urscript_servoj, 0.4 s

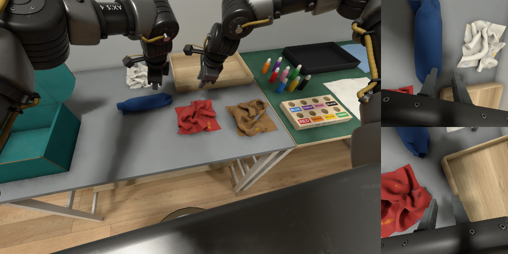R joints 115 28 -122 103 -51 -1 85, 608 -181 98, 35 17 -92, 93 -21 31, 30. L joints 108 -12 -117 63 -73 8 65, 643 -4 98, 34 13 -93, 93 -21 31, 30. Torso joints 629. Base. Head -14 55. Camera 121 -19 514, 56 -14 -82, -24 -97 0
servoj([2.0001, 0.4868, -2.1229, 1.8048, -0.8904, -0.0109, 1.4906]) # right
rq_move(186) # right
servoj([1.8872, -0.2161, -2.0444, 1.1019, -1.2668, 0.1432, 1.1352]) # left
rq_move(185) # left
set_torso([0.629])
set_base([0.000, 0.000, 0.0000])
set_head([-0.2435, 0.9610])

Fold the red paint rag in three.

servoj([2.0009, 0.4849, -2.1216, 1.8083, -0.8921, -0.0133, 1.4944]) # right
servoj([1.8893, -0.2099, -2.0414, 1.1129, -1.2674, 0.1389, 1.1399]) # left
set_base([0.025, -0.002, -0.1417])
